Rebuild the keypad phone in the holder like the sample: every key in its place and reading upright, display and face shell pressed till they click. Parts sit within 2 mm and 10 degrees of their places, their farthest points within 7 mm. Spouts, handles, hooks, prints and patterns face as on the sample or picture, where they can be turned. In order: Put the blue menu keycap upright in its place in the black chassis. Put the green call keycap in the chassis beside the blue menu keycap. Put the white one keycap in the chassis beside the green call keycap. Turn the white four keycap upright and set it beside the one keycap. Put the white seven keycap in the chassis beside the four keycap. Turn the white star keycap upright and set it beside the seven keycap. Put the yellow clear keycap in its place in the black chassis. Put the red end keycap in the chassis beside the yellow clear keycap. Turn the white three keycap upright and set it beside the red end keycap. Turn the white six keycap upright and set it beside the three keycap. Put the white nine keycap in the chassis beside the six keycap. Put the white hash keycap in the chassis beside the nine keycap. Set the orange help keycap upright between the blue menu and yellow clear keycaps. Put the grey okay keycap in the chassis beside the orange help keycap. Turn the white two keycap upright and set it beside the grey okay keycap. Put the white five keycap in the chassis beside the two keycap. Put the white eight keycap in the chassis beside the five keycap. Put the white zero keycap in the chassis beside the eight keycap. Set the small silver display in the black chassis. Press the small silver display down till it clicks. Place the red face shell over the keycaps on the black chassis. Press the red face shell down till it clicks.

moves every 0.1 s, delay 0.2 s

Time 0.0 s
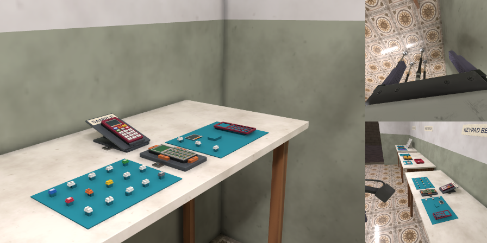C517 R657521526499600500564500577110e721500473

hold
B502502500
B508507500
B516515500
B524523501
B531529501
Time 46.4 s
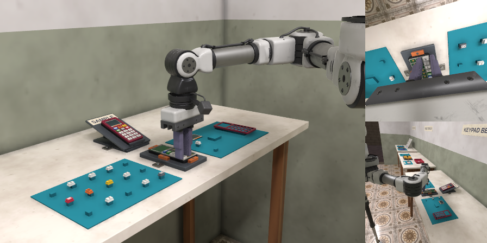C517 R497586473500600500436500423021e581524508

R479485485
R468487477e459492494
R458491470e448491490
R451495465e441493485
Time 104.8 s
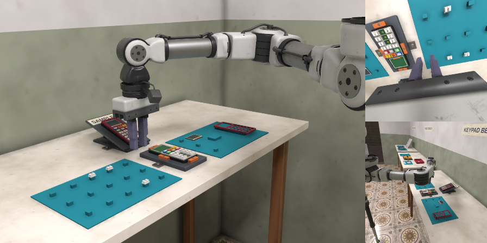C517 R464580468501600500436500423021e549522501

R474515488
R484516492
R493514497e495503497
R497511499e498503499
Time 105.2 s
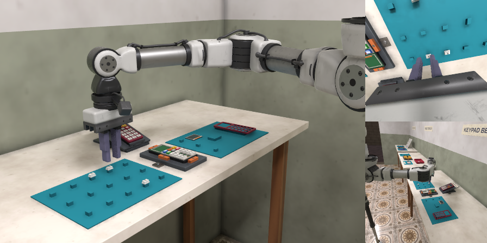C517 R453586462501600500436500423021e538526495

R500507500e502502501
R501505500
hold
hold
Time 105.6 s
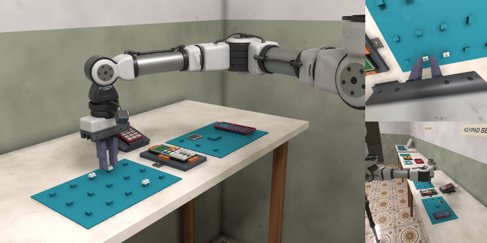C517 R452590462500600500436500423021e537527495

R500500500
hold
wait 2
R500501500500500500490
hold
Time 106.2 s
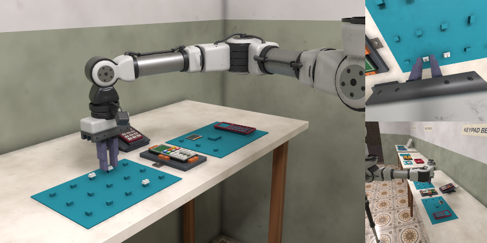C517 R452590462500600500436500423021e537527495

hold
hold
hold
hold
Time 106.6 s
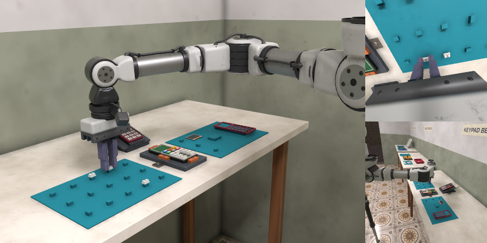C517 R452590462500600500436500423013e537527495

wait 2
R500497500
R501493500
R505488502
R511484504
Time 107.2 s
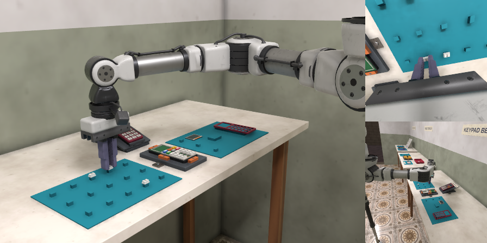C517 R452588462500600500436500423013e537527495

R522483509
R533484513e533488516
R544487518
R551490520
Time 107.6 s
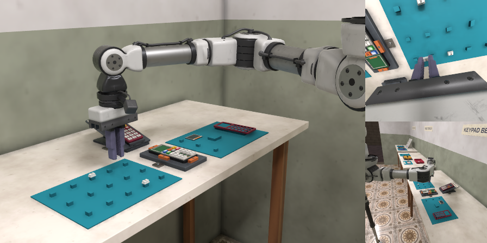C517 R461582465500600500436500423013e546523499

R554494522
R554498522e556499514
R548504519e552501510
R540508515e544501506
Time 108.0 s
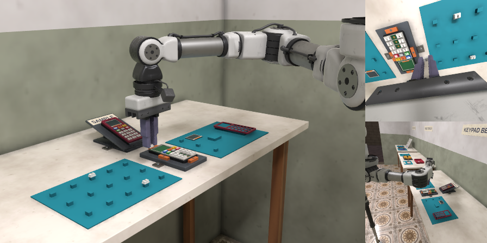C517 R479579473499600500436500423013e562522505

R528513511e530505503
R517514507e519508502
R508512503e509506501
R503508501e502503500
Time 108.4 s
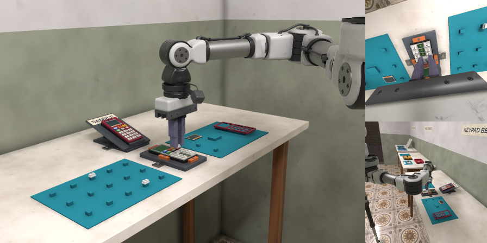C517 R494583479499600500436500423013e581524508

R500504500e499502500
hold
hold
hold
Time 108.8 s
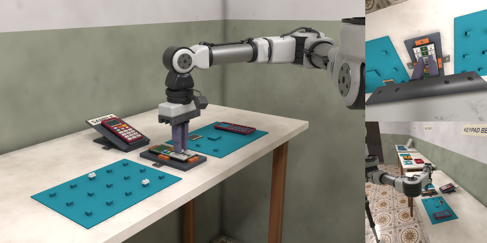C517 R495586480500600500436500423013e582525508

R500501500
R499502500
R499503500
R500502500500500500508
hold
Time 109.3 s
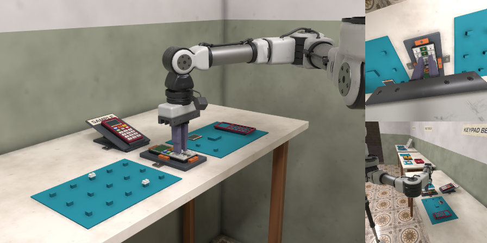C517 R495586480500600500436500423013e582526508

hold
hold
hold
hold
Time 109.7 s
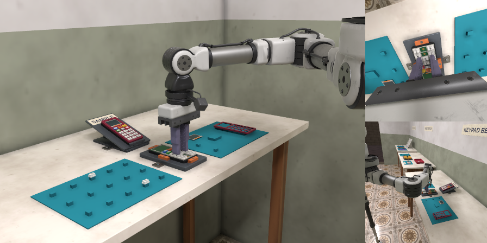C517 R495586480500600500436500423021e582526508

R500497500
R499493500
R497489496
R495487491
R490487481
R486489472e477492498
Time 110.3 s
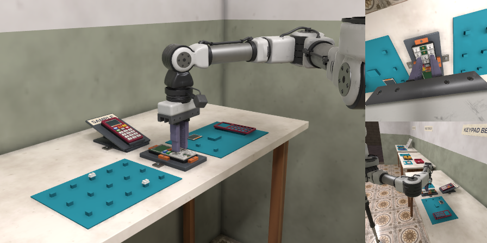C517 R494583479500600500436500423021e580524508

R480494462e467492496
R477497457e459495493
R476502454e456501491
R476505454e455501488
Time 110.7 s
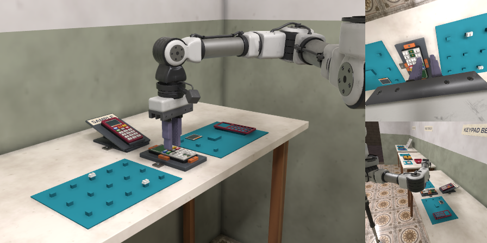C517 R488580466500600500436500423021e567521506

R478509459e459503487
R482512466e466506488
R488515476e478507492
R492515485
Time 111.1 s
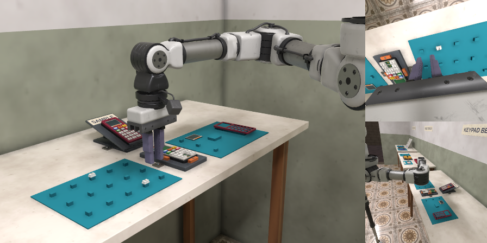C517 R479582448500600500436501423021e550523501

R497513493
R499510498
R500507500
R500505501
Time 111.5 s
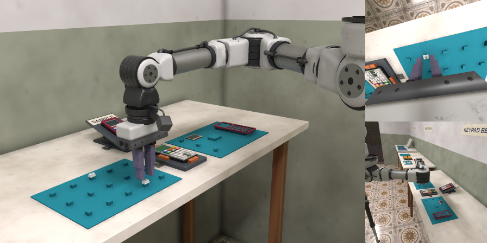C517 R476588442500600500436500423021e547525500

hold
R500501500
hold
hold
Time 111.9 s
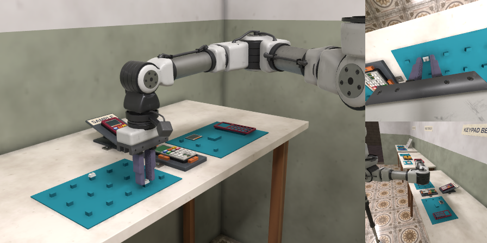C517 R476590442500600500436500423021e547526500

R500500500500500500490
hold
hold
hold
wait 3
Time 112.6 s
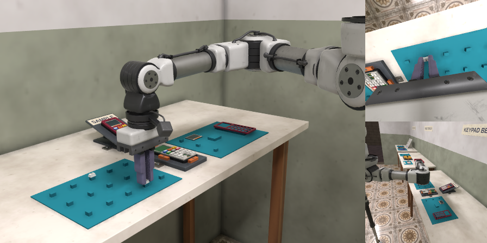C517 R476590442500600500436500423013e547526500

hold
R500497500
R500493501
R503488504
R506485509
R511483518
R516484527e528491510
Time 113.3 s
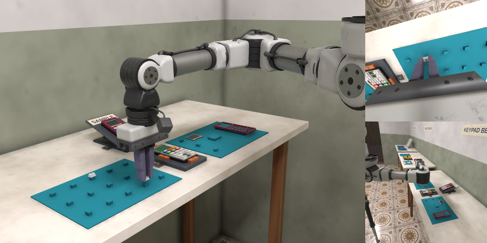C517 R476586443500600500436500423013e549524501

R522488536e538491512
R526491541
R528495544
R528499543e545502508
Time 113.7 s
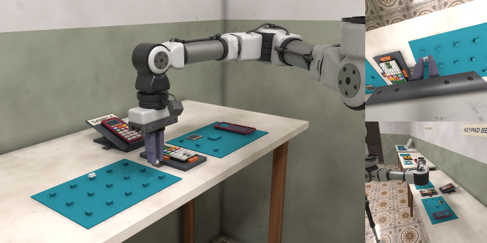C517 R484580456500600500436500423013e563521505

R524503538e539501505
R520507532e532503503
R514512523
R509514514
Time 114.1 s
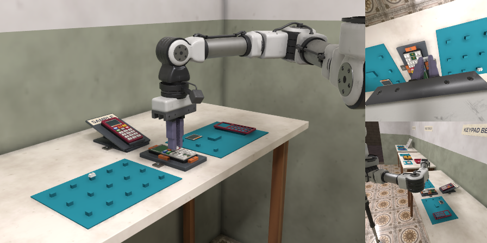C517 R494580472500600500436500423013e580523508

R504512506
R501507502
R500503500
hold
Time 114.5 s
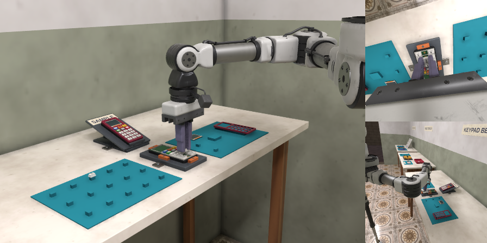C517 R497585478500600500436500423013e584525508

hold
hold
R500502500
R500503500
R500503500
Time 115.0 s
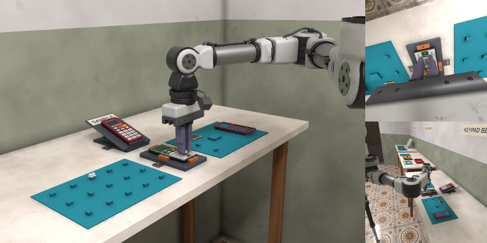C517 R497586478500600500436500423013e584525508

R499502500500500500508
hold
hold
hold
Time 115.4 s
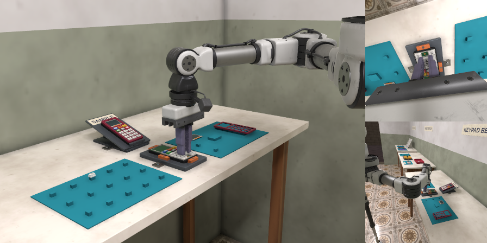C517 R497586478500600500436500423013e583526508

hold
hold
hold
hold
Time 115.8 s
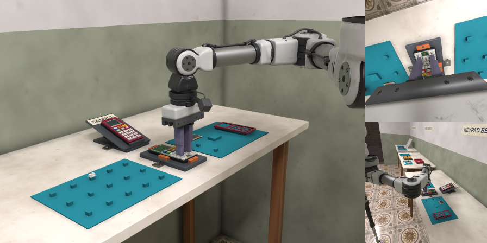C517 R497586478500600500436500423020e583526508

R500497500
R499493500
R495489498
R489487495
R479486490e476490498
R468488485e463492496
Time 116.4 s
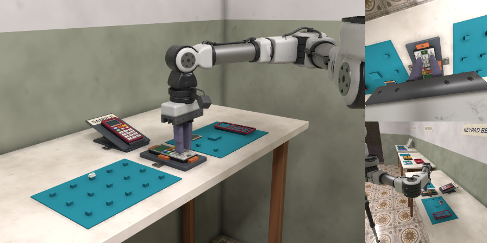C517 R497584477500600500436500423021e583525508

R457491479e452494493
R449494476e445497489
R446497475e444497485
R446501475500500501500e444501481
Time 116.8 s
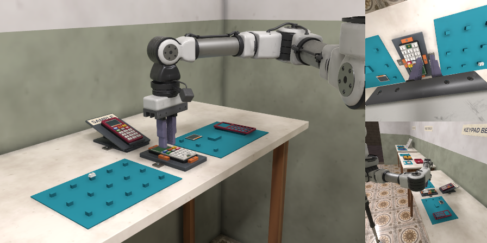C517 R482579470500600500436500423021e563522505

R446505475e447502478
R446508475e447505474
R452511478e454505474
R460513481
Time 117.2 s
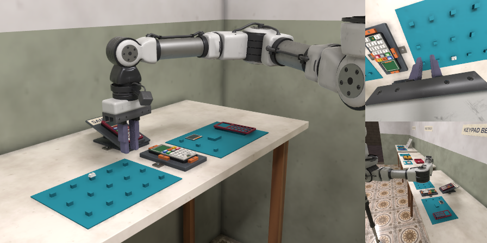C517 R460580459500600500436500423021e540522496

R473515488
R483516492
R492514497
R497511499
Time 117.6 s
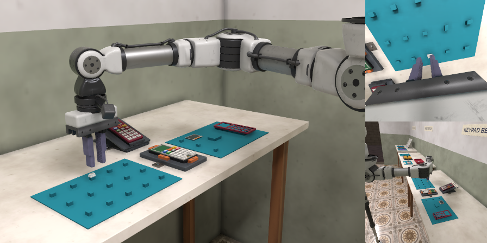C517 R445585452500600500436500423021e528526489

R500507501
R501505500
R500503500
hold
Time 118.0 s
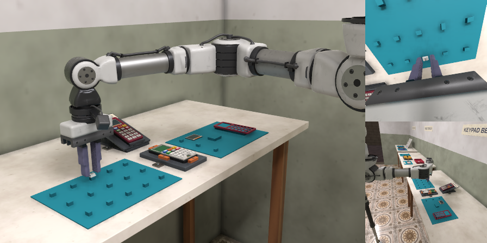C517 R444589452500600500436500423021e528528488

hold
hold
R500500500500500500490
hold
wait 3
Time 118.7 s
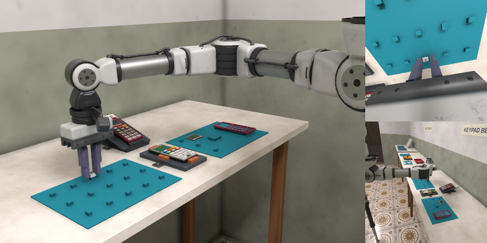C517 R444590451500600500436500423020e528528488

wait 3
R500497500
R501493501
R506487503
R512484505
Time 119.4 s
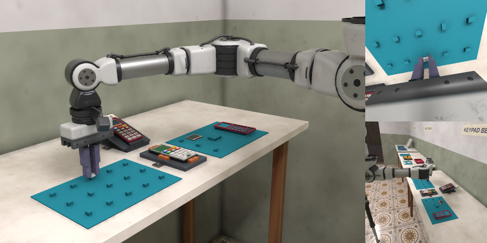C517 R444589451500600500436500423013e528527488

R523483509e520487514
R534484514
R545486519
R553489522e550492526
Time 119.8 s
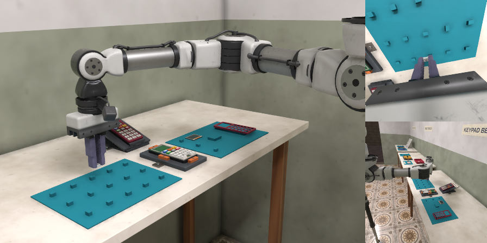C517 R451583454499600500436500423013e536523494

R557492523
R557495524
R557500523
R556504523e559501513
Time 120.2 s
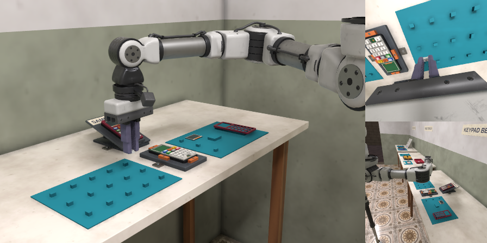C517 R472578464499600500436499423013e558521504

R550507520
R541509517
R529513512
R518514508
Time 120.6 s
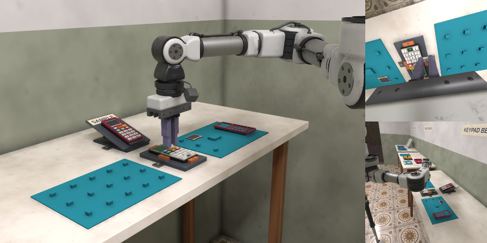C517 R491579472499600500436499423013e576522508

R508512503
R502508501
R500504500
hold
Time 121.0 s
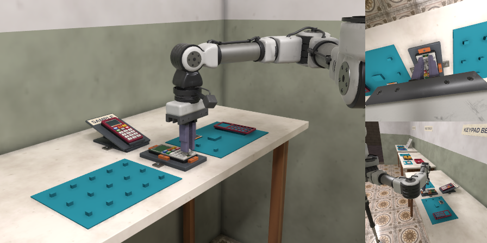C517 R500585476499600500436500423013e586526508

hold
R500501500
R500503500
R500503500
R500502500500500500508
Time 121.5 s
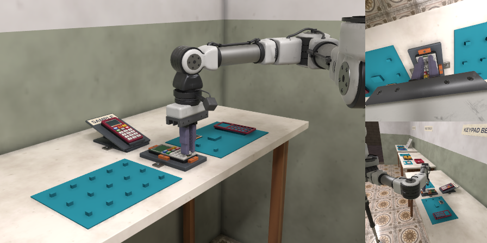C517 R500586476499600500436500423013e586526508

R500501500
hold
hold
hold
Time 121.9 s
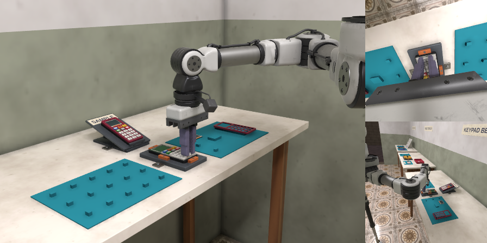C517 R500586476499600500436500423013e586526508

hold
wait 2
R500497500
R500493501500500500533
R500488506e501489499
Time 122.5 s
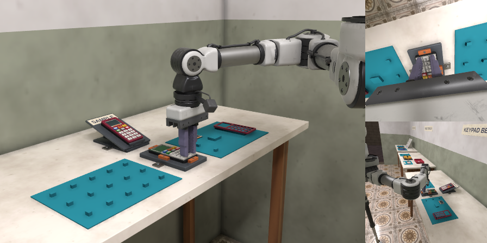C517 R500586476499600500436500423021e586526508

R501485513e505489499
R503485525e511492499
R504489537e514497499
R505493550e517499499
